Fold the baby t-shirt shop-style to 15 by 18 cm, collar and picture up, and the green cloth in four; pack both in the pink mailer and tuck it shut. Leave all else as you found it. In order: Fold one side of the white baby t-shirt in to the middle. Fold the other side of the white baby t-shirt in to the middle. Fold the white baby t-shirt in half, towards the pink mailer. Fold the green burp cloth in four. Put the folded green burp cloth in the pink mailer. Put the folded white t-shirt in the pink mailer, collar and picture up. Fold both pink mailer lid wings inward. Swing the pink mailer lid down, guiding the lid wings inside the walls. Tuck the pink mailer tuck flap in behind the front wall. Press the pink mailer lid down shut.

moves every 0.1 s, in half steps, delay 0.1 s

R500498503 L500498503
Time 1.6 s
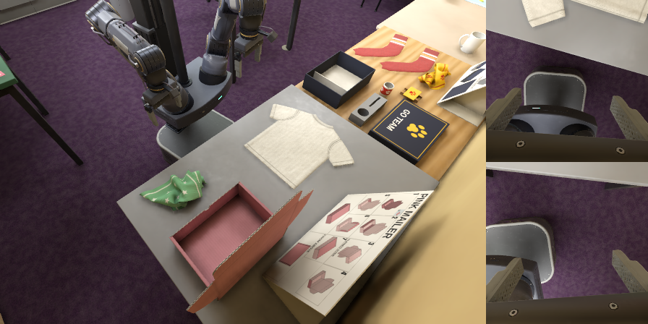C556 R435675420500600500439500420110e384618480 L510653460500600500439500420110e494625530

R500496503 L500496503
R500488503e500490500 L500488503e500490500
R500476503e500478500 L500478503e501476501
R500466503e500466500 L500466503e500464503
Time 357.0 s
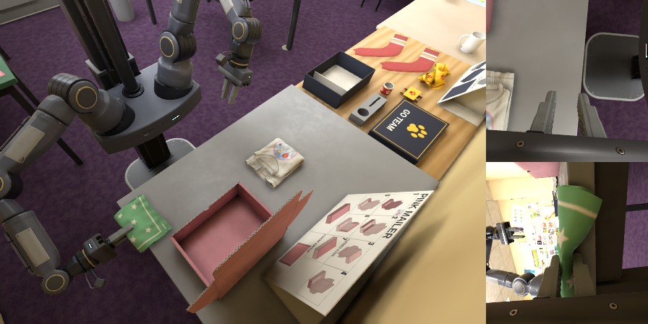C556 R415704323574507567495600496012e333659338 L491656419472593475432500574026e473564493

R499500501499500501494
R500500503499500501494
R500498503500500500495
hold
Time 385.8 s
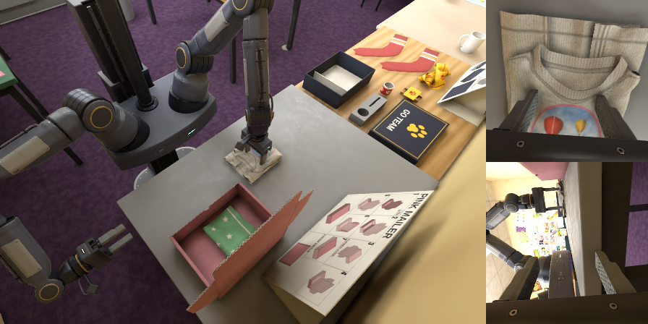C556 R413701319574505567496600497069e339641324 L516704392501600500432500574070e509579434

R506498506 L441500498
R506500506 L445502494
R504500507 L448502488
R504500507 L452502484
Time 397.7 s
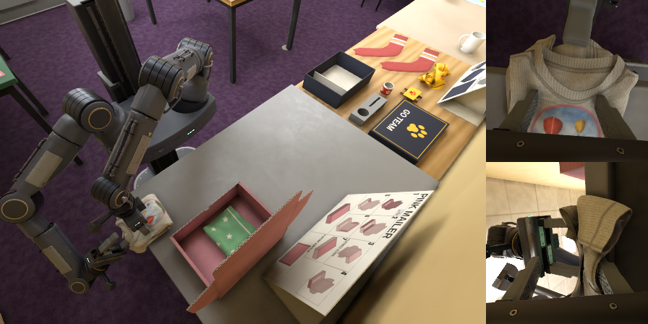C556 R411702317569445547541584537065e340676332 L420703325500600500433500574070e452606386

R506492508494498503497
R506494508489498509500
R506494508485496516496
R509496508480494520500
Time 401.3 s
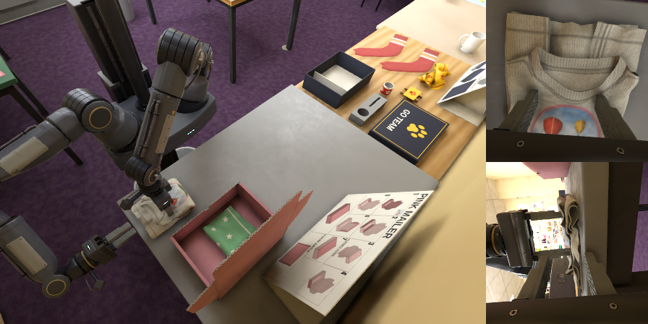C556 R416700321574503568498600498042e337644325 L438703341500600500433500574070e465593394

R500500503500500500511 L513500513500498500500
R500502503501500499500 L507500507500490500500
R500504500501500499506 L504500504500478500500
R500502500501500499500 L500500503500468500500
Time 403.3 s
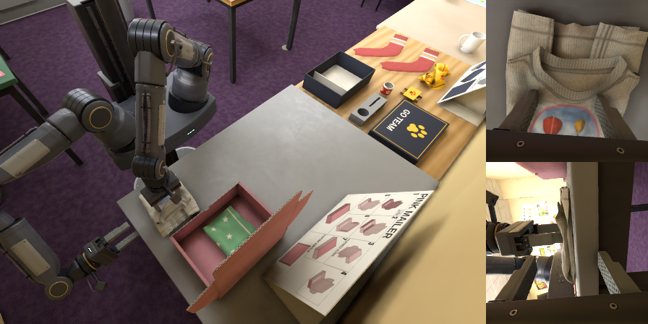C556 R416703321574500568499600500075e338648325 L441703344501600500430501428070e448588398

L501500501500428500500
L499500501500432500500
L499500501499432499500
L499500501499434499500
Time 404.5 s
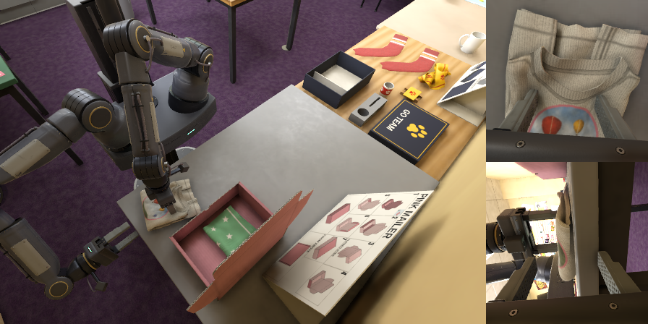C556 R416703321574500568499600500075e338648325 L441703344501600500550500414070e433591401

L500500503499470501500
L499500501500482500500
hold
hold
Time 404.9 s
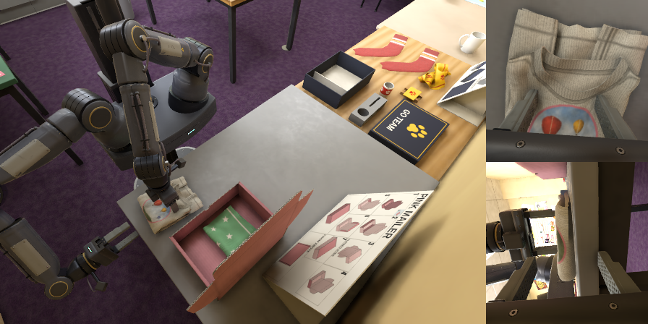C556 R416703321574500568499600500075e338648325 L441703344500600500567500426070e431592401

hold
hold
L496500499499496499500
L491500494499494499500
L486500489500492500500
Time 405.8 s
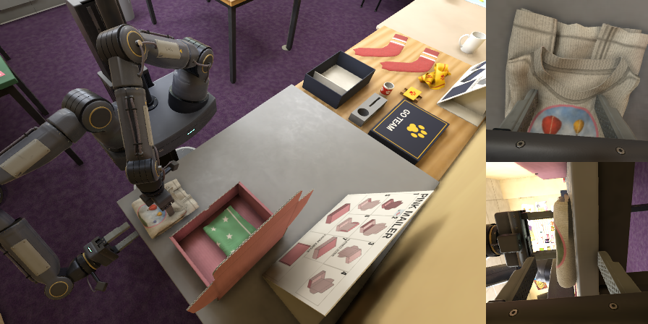C556 R416703321574500568499600500075e338648325 L438703341500600500572500430070e429594400

L476500479500494500500
L476500482499494501500
L477500483
L477500483
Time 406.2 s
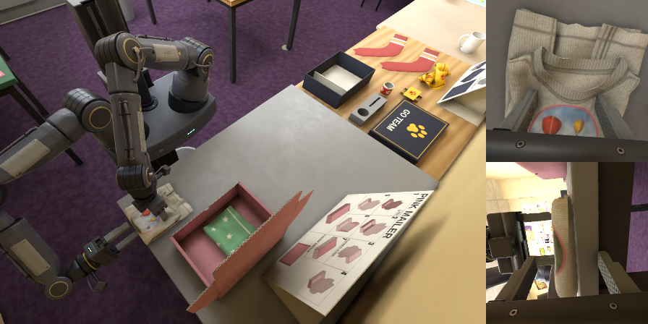C556 R416703321574500568499600500075e338648325 L432704336500600500575500434070e426598399

L477500483
L476500482
L477500483
L481500485500498500500
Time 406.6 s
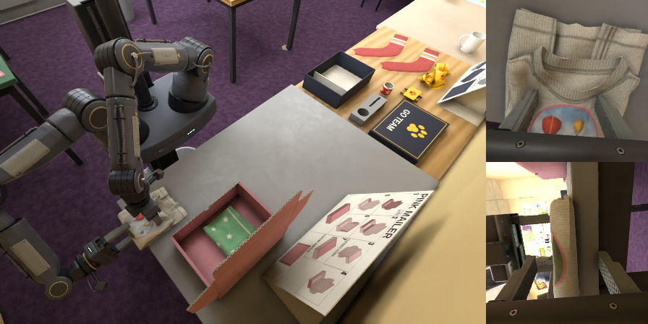C556 R416703321574500568499600500075e338647325 L428703332500600500575500434070e425601397

L484500487
L487500490
L491500494
hold
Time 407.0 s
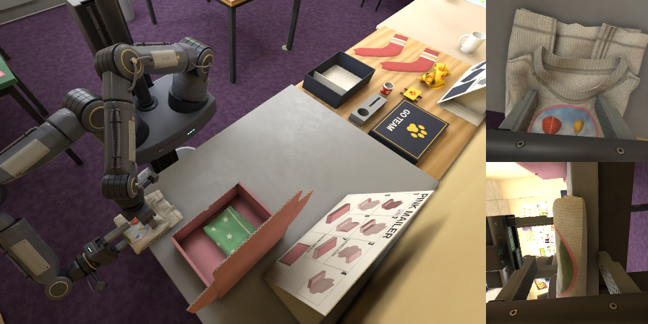C556 R416703321574500568499600500075e338647325 L425703329500600500576500435070e424604396

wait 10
L497500500
L496500499
L493500496
R500498503500500500492 L490500496
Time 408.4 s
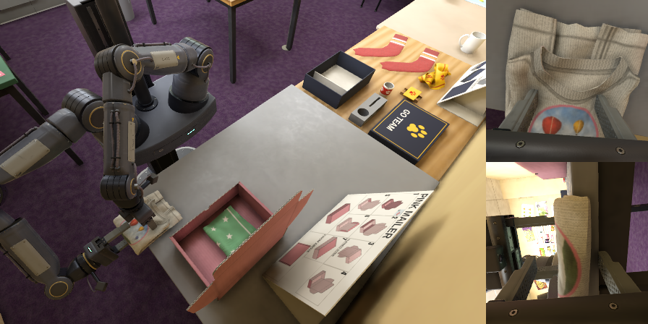C556 R416703321574500568499600500075e338648325 L425703329500600500576500435070e424604396

L491500497
R501496501500500500485 L494500497
R501494501
R503492503499500499480
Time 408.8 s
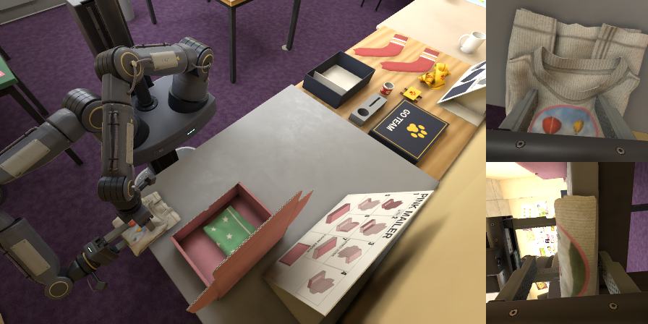C556 R416703321574500568499600500073e338647325 L423703328500600501576500435070e424606396

R503492503
R501494501500500500493
hold
R501498501499500501495
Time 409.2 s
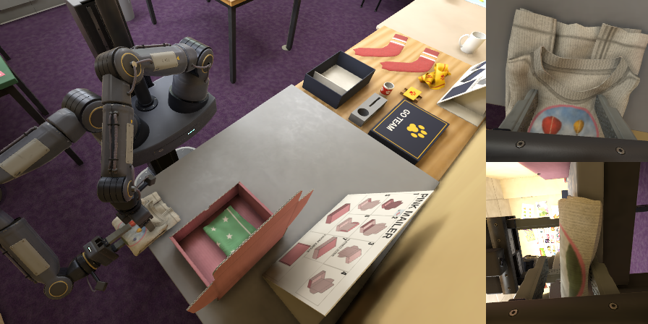C556 R416702321574500568500600500046e338647325 L423703327500600501576500435070e424606395

R500500503497500503500
R501500504497500503493
R500500503497500503500
hold
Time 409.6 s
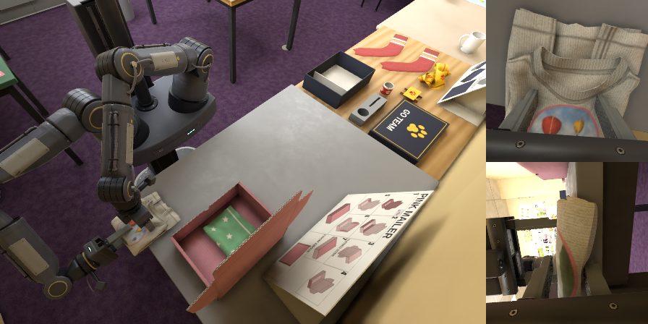C556 R416702321574502568498600499034e338646325 L423703327500600501576500435070e424606395

R500498503499500501500
R501498504499500501496
hold
R500500503500500500495
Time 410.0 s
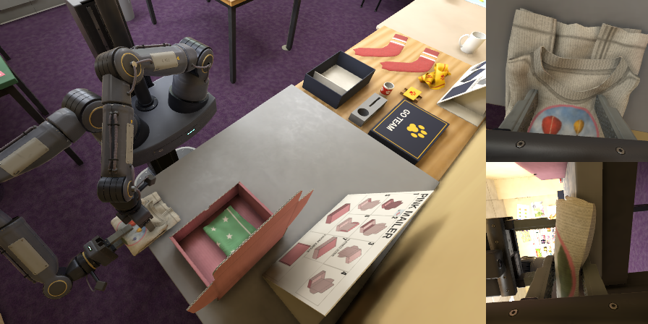C556 R416702321574504568497600498030e338645325 L423703327500600501576500435070e424606395

R500502500
R500502500500500500493
R500502503
R500502503500500500496
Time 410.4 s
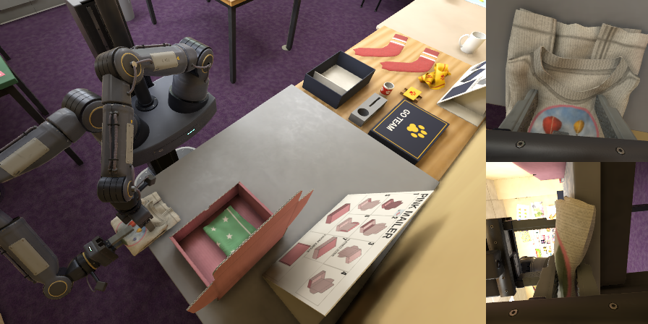C556 R416702321574504568497600498018e338645325 L423703327500600501576500435070e424606395

R500502503
R500502503500500500495
R500502503
R500502503499500499497
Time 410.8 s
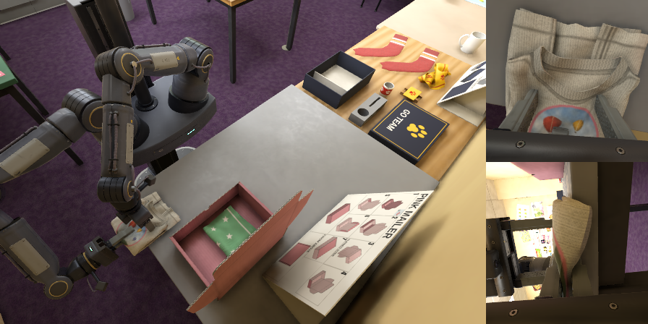C556 R416703321574504568497600498010e338646325 L423703327500600501576500435070e424606395

R501502501
hold
R500500503
hold
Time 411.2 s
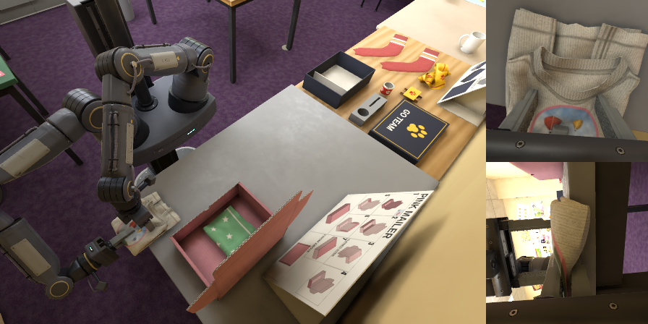C556 R416704321574503568498600497008e338647325 L423703327500600501576500435070e424606395

hold
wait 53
L499494501e492504503
L500486503499504499500
L500472506499508499500
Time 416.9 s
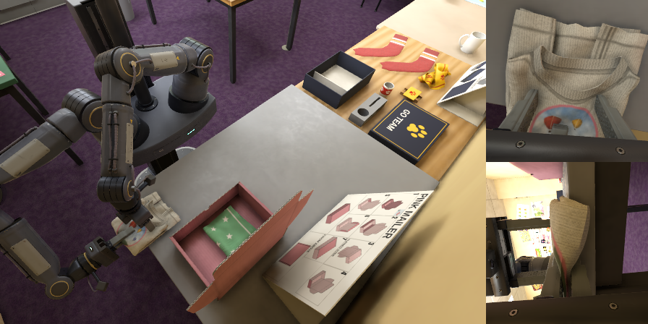C556 R416704321574503568498600497008e338647325 L423703327500600500576500435070e423606396

L504458507500508500500
L506450508499508501500
L509450508500508500500
L506462508500508500500
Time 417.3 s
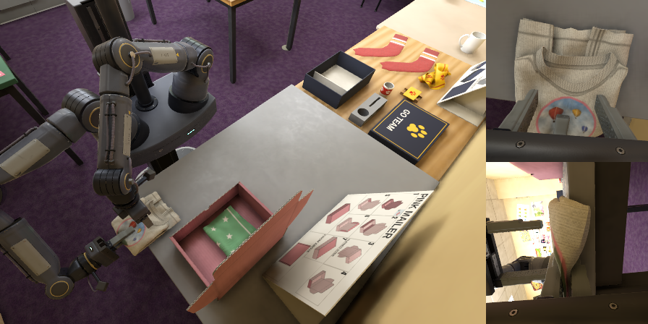C556 R416704321574503568498600497008e338647325 L424695328500600500572500430070e424601398

L501480504
L500494503
hold
hold
hold
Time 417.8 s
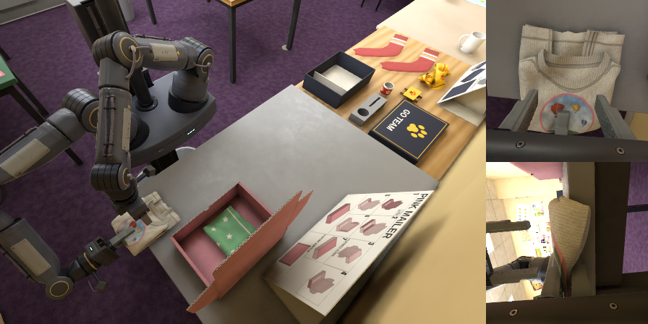C556 R416704321574503568498600497008e338647325 L425691329500600500570500428070e425598400

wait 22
L501498504499514499500
L504494507497530500497
L510490513497538500500
L516488515499538501500
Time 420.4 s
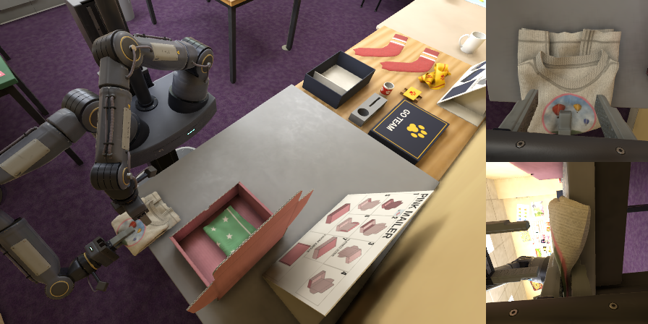C556 R416704321574503568498600497008e338647325 L425691329500600499562499422070e425597400

L520484520497538500500
L524480524497538500496
L527476527497538500500
L530476529497538500500
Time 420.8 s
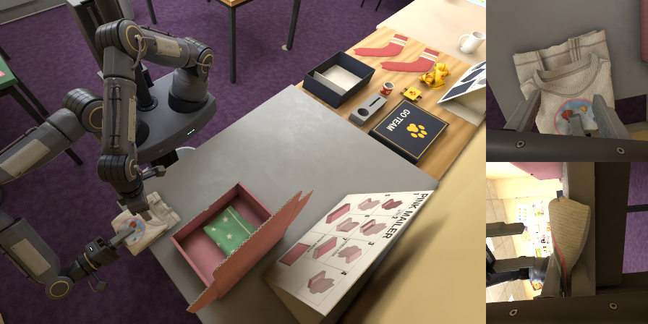C556 R416704321574503568498600497008e338647325 L428689332500600498542498409063e429591403

L534474531497540500500
L536472535500538500496
L540470536500538500500
L542470538497538500500
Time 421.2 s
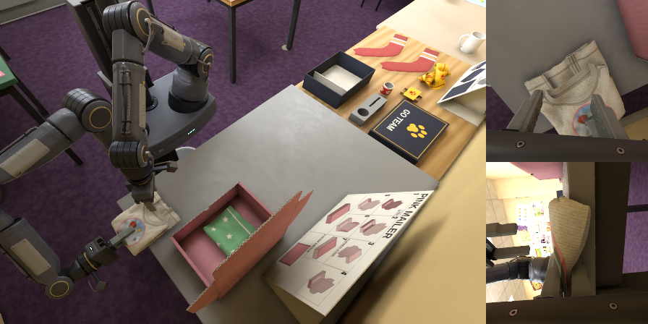C556 R416704321574503568498600497008e338647325 L435683338498600496512496401059e436583407

L540468539497538500500
L542468540497538500497
L544468540497538500500
R501498501499500501500 L544470540499538499500
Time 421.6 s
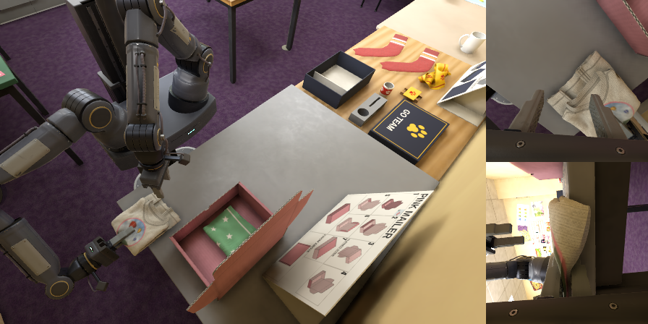C556 R416704321574503568498600497008e338647325 L444677346497600495484494401056e445574414

R501496501494500506500e492492506 L544470540499538499500
R501490504490500510500e490472504 L544472540499538501496
R504482507490502513500 L544474540499538501500
R509476508489500514500 L543476539499538499500
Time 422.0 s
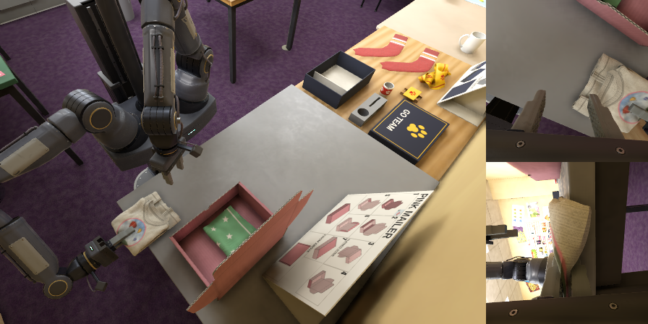C556 R416704321573508567494600494008e337645325 L453671354495600494458493409052e455569423

R507472510487500513500 L539478538499538499500
R507470510487500513500 L537480536497538500500e534482531
R509470511487500513500 L539482535494538500500
R511470511489500511500 L541484535491538497497
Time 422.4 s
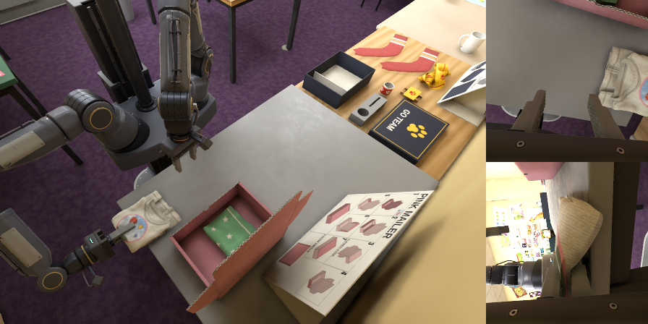C556 R418698323572520566485598486008e337633326 L461667361494600494435491424052e463565430

R511472511490500510500 L543486533491538497500
R510472510490500510500 L544484535489538497496
R510472513490500510500 L549484536489536497500
R512474514492500509500 L551484539490536499500
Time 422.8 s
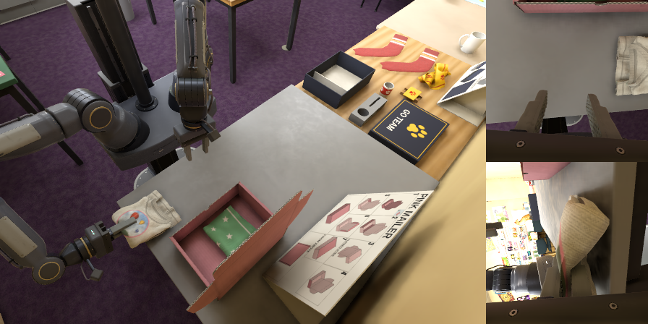C556 R420693324571530564478596480008e338622328 L469664367493599490419489442048e471562439

R513474515493500507500 L553486537491538497500
R514472514492500509500 L554486539491538497500
R514472514492500509500 L556486537489538497500
R512474514492500509500 L554486536489536497497
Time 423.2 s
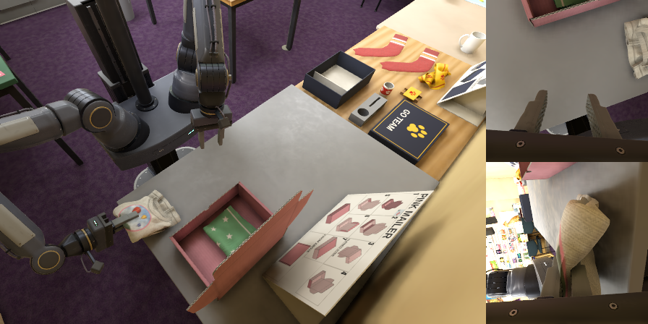C556 R422688327569537562472593475008e339613330 L479661374491598485406487467048e479561450

R512476514492500509500 L554486536490536496500
R514476514492500509500 L554486536491538497500
R514476514494500506500 L553486535490538499500
R513476513 L551488533490538499500
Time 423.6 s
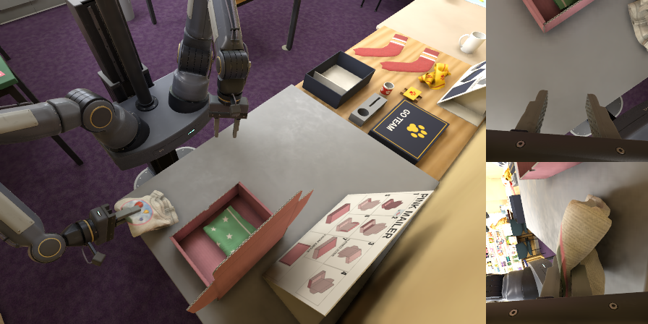C556 R425683329566546560466589469008e341605333 L492658382488597480401487497045e484561460

R512476514499500501500 L550490532490538496500
R513474515 L547490529490538496500
R513474515499500501500 L544490529490538496500
R513476515499500501500 L540490528489538497497
